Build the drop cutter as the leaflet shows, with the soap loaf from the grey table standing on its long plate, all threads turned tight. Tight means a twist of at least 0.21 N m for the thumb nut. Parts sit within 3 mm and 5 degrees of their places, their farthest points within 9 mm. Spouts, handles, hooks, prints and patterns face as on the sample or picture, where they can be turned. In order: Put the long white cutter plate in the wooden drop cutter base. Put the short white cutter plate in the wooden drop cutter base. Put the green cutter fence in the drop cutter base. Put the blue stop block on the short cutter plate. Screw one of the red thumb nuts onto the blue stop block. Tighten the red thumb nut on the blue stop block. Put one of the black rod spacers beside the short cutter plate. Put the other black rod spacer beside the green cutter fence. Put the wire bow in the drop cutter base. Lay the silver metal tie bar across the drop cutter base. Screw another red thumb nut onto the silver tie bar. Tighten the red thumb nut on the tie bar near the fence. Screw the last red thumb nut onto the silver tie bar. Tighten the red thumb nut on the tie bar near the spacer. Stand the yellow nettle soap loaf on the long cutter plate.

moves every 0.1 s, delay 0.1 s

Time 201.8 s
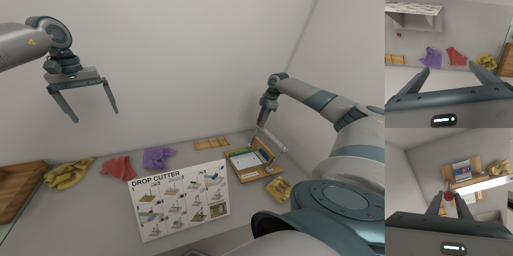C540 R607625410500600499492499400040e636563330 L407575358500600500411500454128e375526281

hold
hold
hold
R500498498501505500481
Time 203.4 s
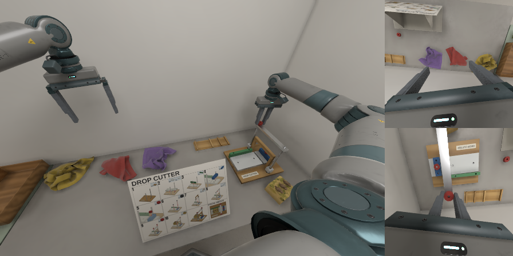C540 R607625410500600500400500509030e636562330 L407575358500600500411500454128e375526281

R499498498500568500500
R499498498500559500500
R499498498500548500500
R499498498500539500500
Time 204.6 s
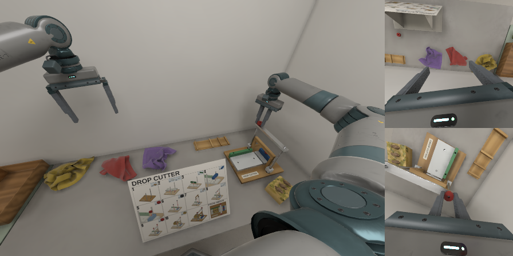C540 R607625410500600500446500584029e636563330 L407575358500600500411500454128e375526281

R500498499500503500500
R500498499500506500500
R500498499500509500500
R500498499500509500500
hold
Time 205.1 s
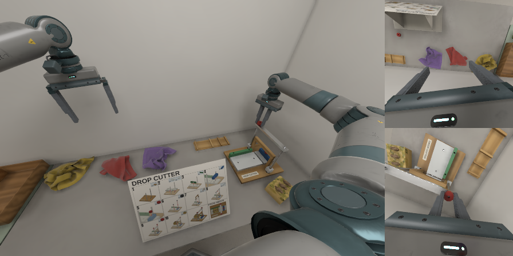C540 R607625410500600500450500586029e636563330 L407575359500600500411500454128e375526281

R500498499500505500500
hold
hold
hold
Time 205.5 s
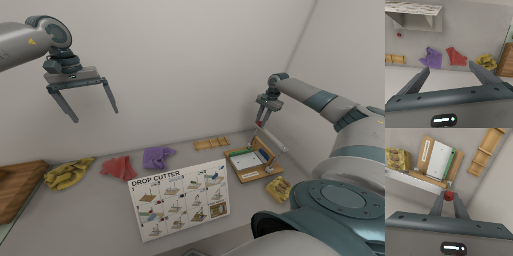C540 R607625410500600500453500588029e636563330 L407575359500600500411500454128e375526281

R500498499500502500513
hold
hold
R499499498
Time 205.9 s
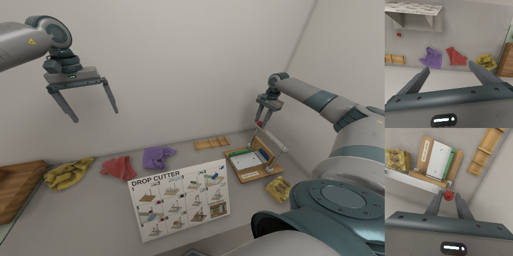C540 R607625411500600500454500589042e636563330 L407575359500600500411500454128e375526281

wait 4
R499499497
hold
hold
hold
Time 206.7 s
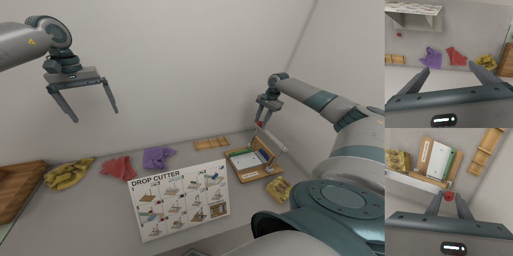C540 R607625410500600499455500589042e636563330 L407575358500600500411500454128e375526281

hold
R500498498501486500500
R500498498501471500500
R500498498501453500500
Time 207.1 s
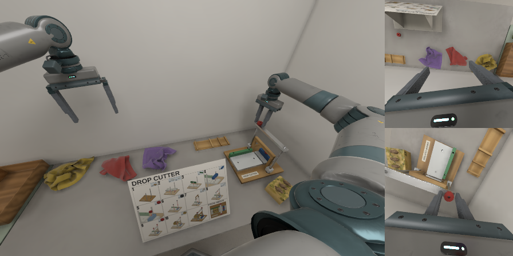C540 R607625410500600500449500586042e636563330 L407575358500600500411500454128e375526281

R499498499500441500500
R499498499500433500500
R499499499500430500500
R500499498500428500500
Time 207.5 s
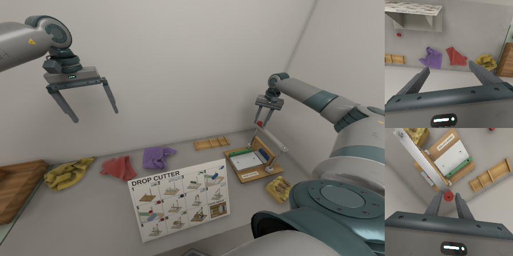C540 R607625410499600500409500541042e636563330 L407575358500600500411500454128e375526281

R500499498501428500500
R500498498501428500500
R500498498501428500500
R499498498501427499500e498499503
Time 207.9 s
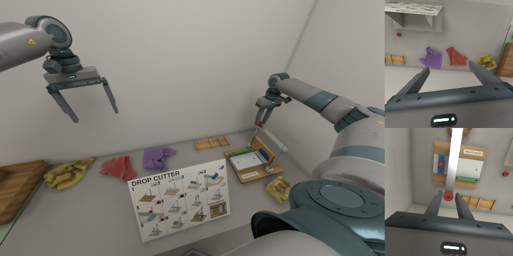C540 R607625410499600500410499457042e636563329 L407575358500600500411500454128e375526281

R499499498500427499500
R499499499500427500500
R499498499500428500500
R500499498500428500500
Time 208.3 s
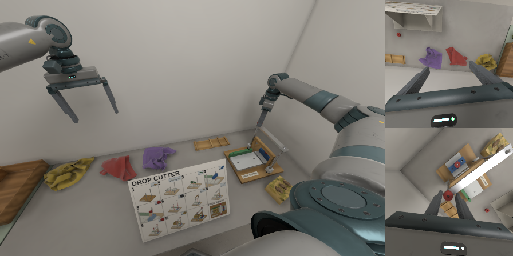C540 R607625410500600500457500410042e636563330 L407575359500600500411500454128e375526281

R500498498501428500500
R500499498501427500500
R500498498501427500500
R499498499500427500500
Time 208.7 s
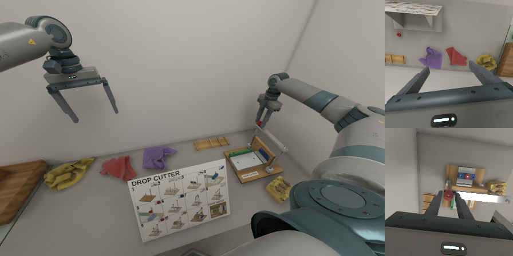C540 R607625410500600500541500409042e636563329 L407575358500600500411500454128e375526281

R499498499500431500500
R499498499500449500500
hold
R500499498
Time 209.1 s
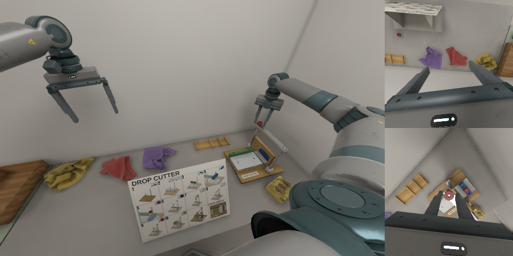C540 R607625410500600500584500446042e636563330 L407575358500600500411500454128e375526281

hold
hold
hold
Re498498503
hold
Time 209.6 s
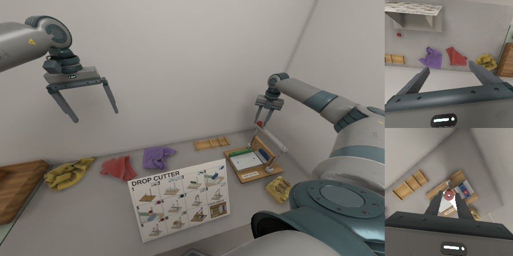C540 R607625410500600500588500452042e636563330 L407575358500600500411500454128e375526281

Re499492503
hold
hold
Re499494503
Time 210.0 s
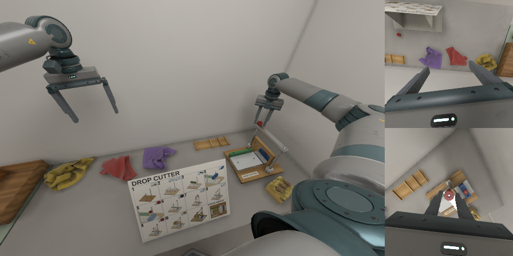C540 R607625410500600500588500452042e636561330 L407575358500600500411500454128e375526281

hold
Re499492503
hold
Re498492503 Le502501502
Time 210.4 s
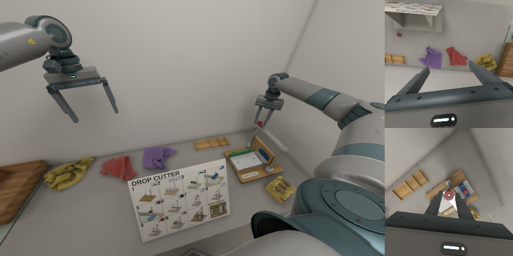C540 R607625410500600500588500452042e636558329 L407575358500600500411500454128e375526281

hold
hold
hold
hold
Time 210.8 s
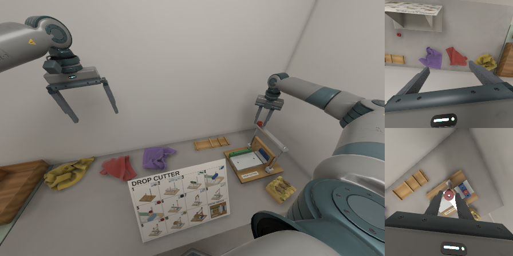C540 R607625410500600500588500452042e636557330 L407575358500600500411500454128e375526281

hold
hold
R499489498
R497481497
R489478492501498500500
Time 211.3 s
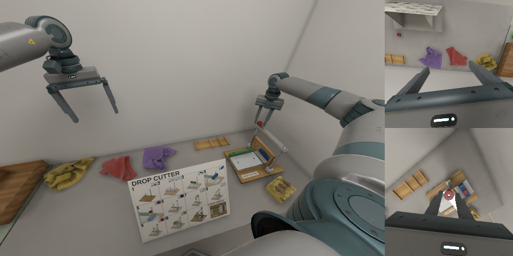C540 R607624410500600500587500452042e636557329 L407575358500600500411500454128e375526281

R480483485500497500500
R465494475500493500500
R453505467500489500514e502498498 Le503500503
R444516462500484500500
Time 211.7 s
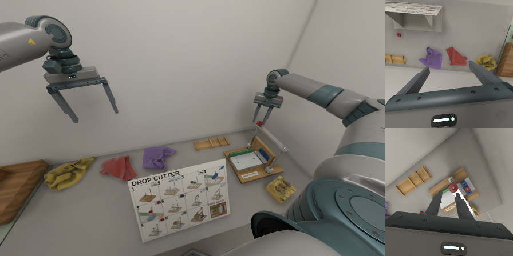C540 R600620406500600500589500455042e637556329 L407575358500600500411500454128e375526281

R441524461500480500500
R440531461500477500500
R441537462499476501500
R442540463499475501500
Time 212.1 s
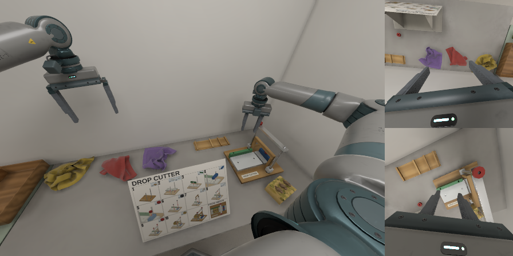C540 R583628395501600501597499475056e637556328 L407575359500600500411500454128e375526281

R443541464499476501500
R443542465500477501500
R443542465500480500500e477511525
R442542465500482500500
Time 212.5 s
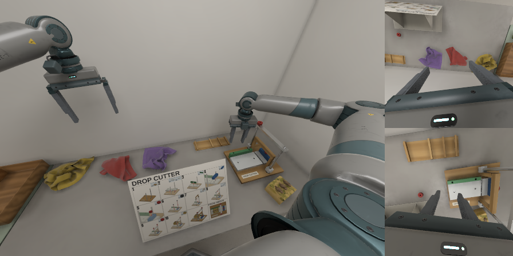C540 R563643383501600500600499503056e632561335 L407575359500600500411500454128e375526281

R442541466500484500500
R442541466500486501500
R442541466500488501500
R442540466500490501500
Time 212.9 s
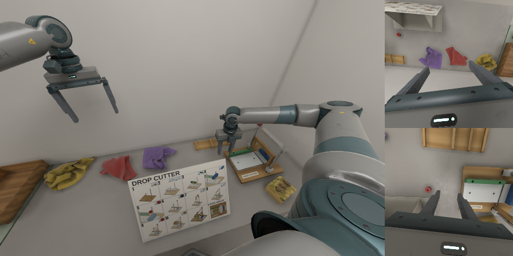C540 R547654374501600500598499518056e625564342 L407575359500600500411500454128e376526281

R443539467500492501500
R450534471500494501500
R460526476
R475516484500498500500
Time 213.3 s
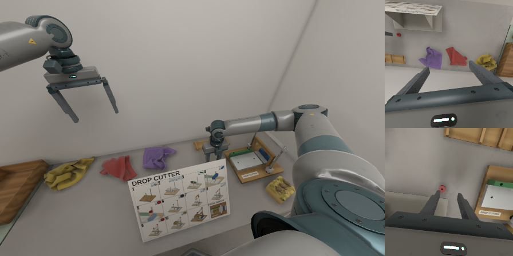C540 R531666365500600500597500526056e612572350 L408575359500600500411500454128e376526281

hold
R495502496
hold
hold
